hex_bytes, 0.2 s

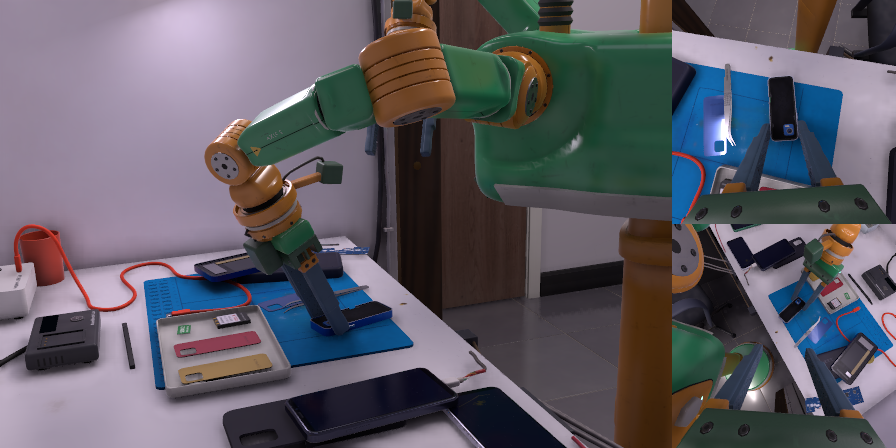R 74 156 957, -16 87 -46, -95 -1 31, 62. L -26 327 802, 35 90 24, 54 1 -84, 39. Camera 1106, -1 26 97, 100 5 0

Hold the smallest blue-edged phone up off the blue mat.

80A7EB83D7D682986C39984D7FB76A800800800A1E
